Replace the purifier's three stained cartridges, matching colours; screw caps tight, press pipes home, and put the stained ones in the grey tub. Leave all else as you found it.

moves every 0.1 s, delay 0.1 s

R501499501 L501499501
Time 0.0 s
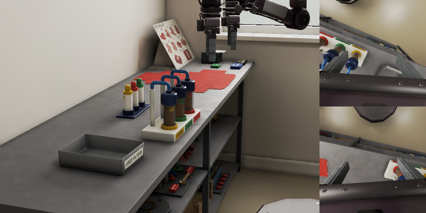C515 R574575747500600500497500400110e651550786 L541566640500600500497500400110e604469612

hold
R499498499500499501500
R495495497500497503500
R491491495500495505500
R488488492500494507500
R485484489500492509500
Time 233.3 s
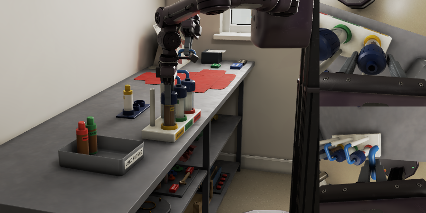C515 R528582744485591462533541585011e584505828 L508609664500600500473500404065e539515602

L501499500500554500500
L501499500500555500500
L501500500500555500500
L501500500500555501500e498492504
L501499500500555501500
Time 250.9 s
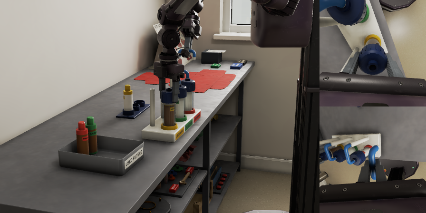C515 R528582744485591462533541585011e584505828 L508608664500600500565500424056e538499608

L502496499500482500500
L502495499500467500500
L502495499500453500500
L502495499500447500500
L501495499500446500500
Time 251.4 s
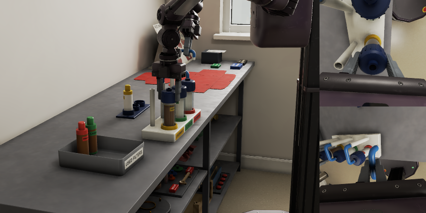C515 R527582744485591462533541585011e584505828 L508607664500600500596500472055e538503605

L501495499500446500500e500506498
L501495499500446500500e500505498
L501495499500446500500e500507498
L501495499500446500500e500508498
L501495499500446500500e500508498
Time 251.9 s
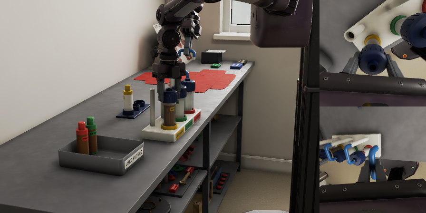C515 R528582744485591462533541585011e584505828 L508607664500600500575500566055e539508603

L501495499500446500500e500507498
L501495499500446500500e500507498
L501495499500446500500e499502501
L501495499500446500500e499497502
L501495499500446500500e499499502
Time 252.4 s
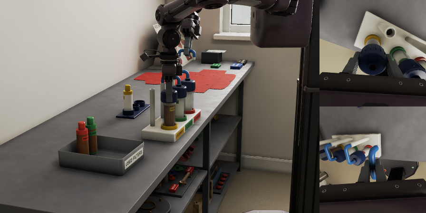C515 R528582744485591462533541585011e584505828 L508607664500600500483500599055e539510603

L501495499500446500500e500503499
L501495499500446500500e499498502
L501495499500446500500e499497502
L501495498500450500500e500501500
L501497499500468500500
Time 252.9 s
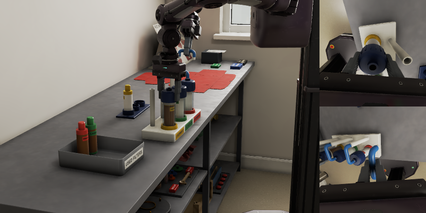C515 R528582744485591462533541585011e584505828 L508606664500600500408500538055e539510602

hold
hold
hold
hold
hold
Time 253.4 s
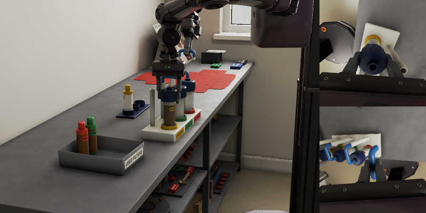C515 R528582744485591462533541585011e584505828 L508606664500600500402500521056e539511602

L501492499
L501485499e501487502
L500476499500502500500e503476502
L498472497500505500500e505472502
L489485486500509500500e505482500
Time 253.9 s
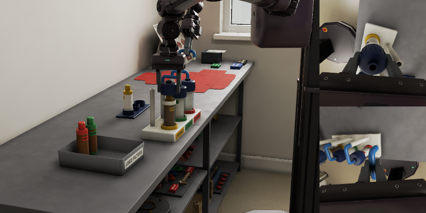C515 R528582744485591462533541585011e584505828 L507597663500600500403500524056e541502602

L478504475500513500500
L473520470500513500500
L473529470500511500500
L475534472500511501500
L477535474500511501500
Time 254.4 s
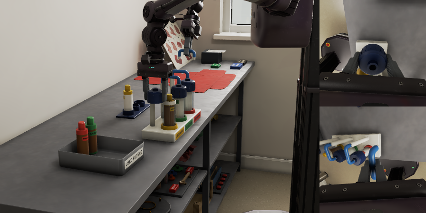C515 R527582744485591462533541585011e584505828 L493608649500600500411500546056e540506602

L481539478500511501500
L486543484500512501500e490527509
L492545491500511501500e491530508
L496543496500510501500e491528511
L499534498500507501500
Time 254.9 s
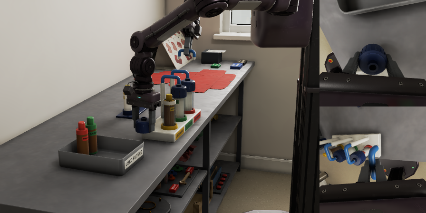C515 R528582744485591462533541585011e584505828 L485632641500600500423500563056e536519606

L501524500500504500500
L502517501
L502512501
L501506500
hold
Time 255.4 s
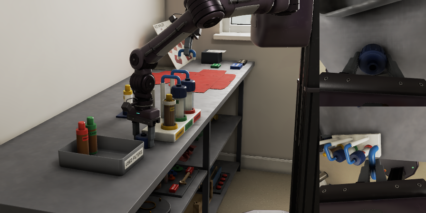C515 R528582744485591462533541585011e584505828 L485641641500600500425500566056e535525609

hold
L501499500
hold
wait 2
L501499500500500500517
hold
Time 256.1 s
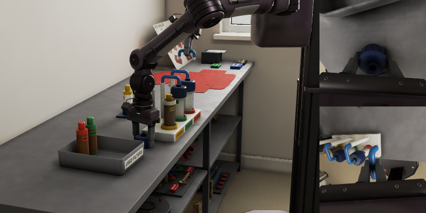C515 R528582744485591462533541585011e584505828 L485641641500600500425500566055e534525609

hold
hold
hold
hold
L501497499
L501492499500500501500
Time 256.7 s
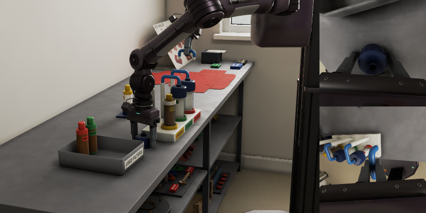C515 R528582744485591462533541585011e584505828 L485641641500600500425500566072e535524609

L501484500
L501474500
L501467499500504501470
L500463500502514505500
L500461501503524508500
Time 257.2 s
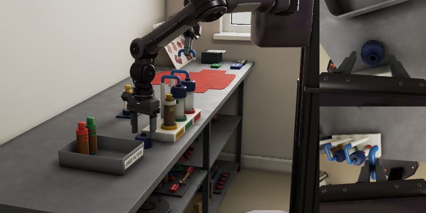C515 R528582744485591462533541585011e584505828 L485628641498600501429498570072e538516602

L502459503503529510500
L504460506503531511500e524487475
L508464510502532511500e524492477
L513469515500531512500e522494481
L518472520498530514500e522499482
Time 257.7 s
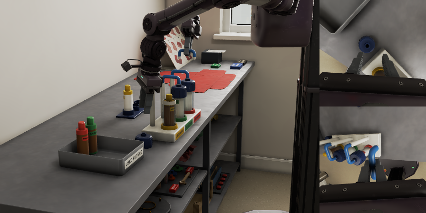C515 R528582744485591462533541585011e584505828 L488607645481597512480484597042e552509589

L522475523497530515500
L526479525497530515500
L528481527497529515500
L528482526497528514500
L523484523497524512500
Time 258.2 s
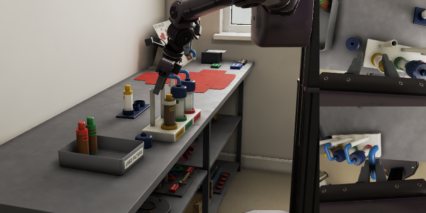C515 R528582744485591462533541585011e584505828 L501595658463590523539493592042e563510580

L516490517498517508500
L510494510499510504500
L505497504500504502500
hold
hold
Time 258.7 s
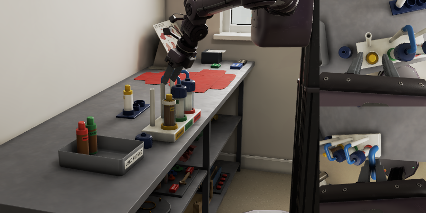C515 R528582744485591462533541585011e584505828 L507591664459586529559501581042e566510579

L501504500
L502510500
L502518500501500499500
L501524500
L501524500
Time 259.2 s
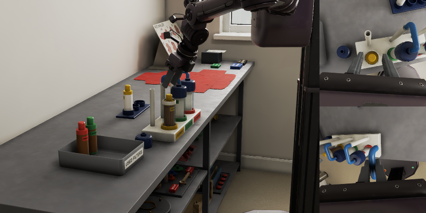C515 R528582744485591462533541585011e584505828 L507597664460587530559499581042e565513579

L501520500
L502515500
L502509500
L501504500
hold
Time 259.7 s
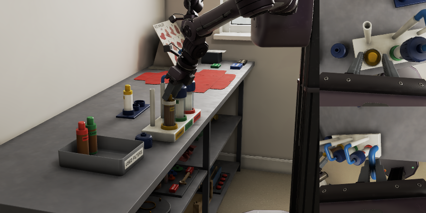C515 R528582744485591462533541585011e584505828 L507606665460587530559499581042e563515580

hold
L501500500500501500474
hold
hold
hold
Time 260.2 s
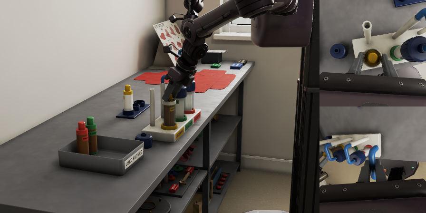C515 R528582744485591462533541585011e584505828 L507606665460587530559499580025e563515580

hold
hold
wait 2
L501493499
L501485499
L501476500
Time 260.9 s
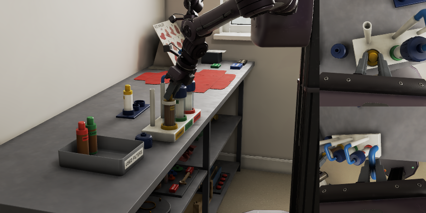C515 R528582744485591462533541585011e584505828 L507603664461587530560499580021e564515579

L501469500
L501466500
L500467500
L500467500
L500467500500499500500
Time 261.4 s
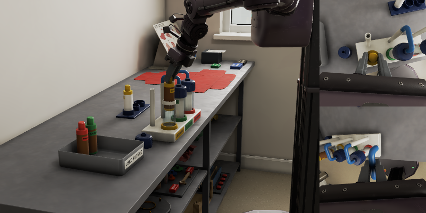C515 R528582744485591462533541585011e584505828 L507586664460587530559499580021e568510578

L498465497500498500500
L493467492500496500500
L480483482500495500500
L468502472500494500500
L464514467500494500500
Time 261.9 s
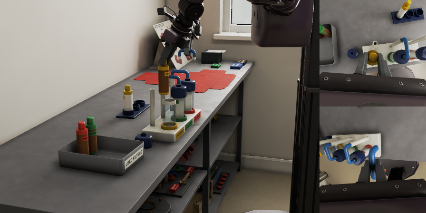C515 R528582744485591462533541585011e584505828 L498575657459587527553499585021e570509577

L464517466500494501500
L465518467500494501500e494501503
L465518468500494501500
L465517468499494501500
L465518467499494500500
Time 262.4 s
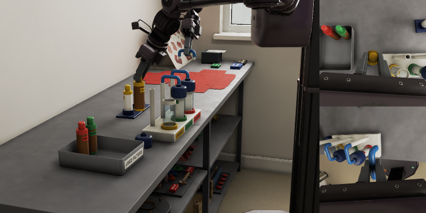C515 R528582744485591462533541585011e584505828 L478586639456587522543499590021e567510578

L464517468500495500500
L465517468500495501500
L468516470500495501500
L472514474500495501500
L480510482499496501500
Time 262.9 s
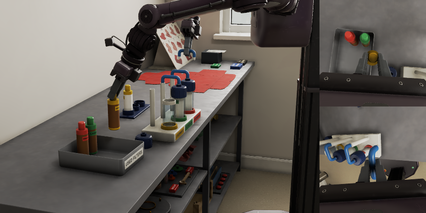C515 R528582744485591462533541585011e584505828 L458595622453587518534499594021e558513583

L488505490
L495501495500499500500
hold
hold
hold
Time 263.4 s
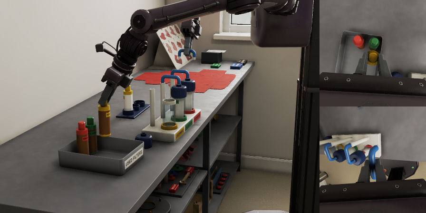C515 R528582744485591462533541585011e584505828 L455597619453587517532499595021e556513585

hold
hold
L502498502
hold
L501498501
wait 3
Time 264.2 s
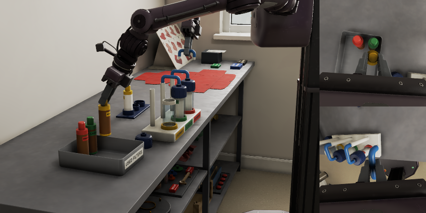C515 R528582744485591462533541585011e584505828 L455597619453587517532499595021e556513585

L501504500
L502511500
L502520500499500501500e493503505
L501526500e490506507
L500526500
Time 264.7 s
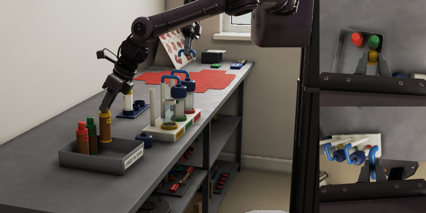C515 R528582744485591462533541585011e584505828 L455606619453587516532500595021e554515586

L501523500
L502517500
L502510500
L502504501
hold
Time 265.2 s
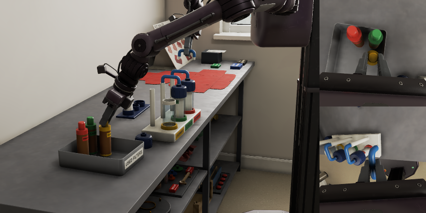C515 R528582744485591462533541585011e584505828 L455614619452586516532500595021e552519587

hold
L501500500500500499515
hold
hold
hold
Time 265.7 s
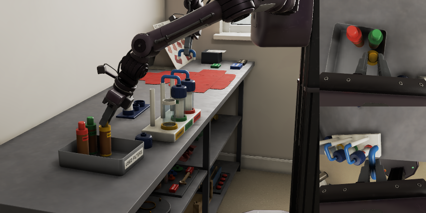C515 R528582744485591462533541585011e584505828 L455614619453587516532500595021e552519588

hold
hold
L501498500
L501493500
L501486501500500501506
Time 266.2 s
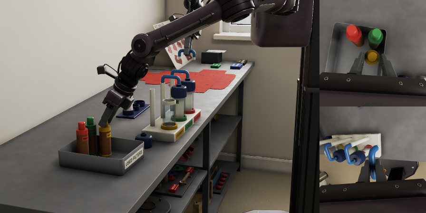C515 R528582744485591462533541585011e584505828 L455614619453587516532500595036e552518587

L501475503
L502468507500500500500
L503470521
L504479537
L504488547
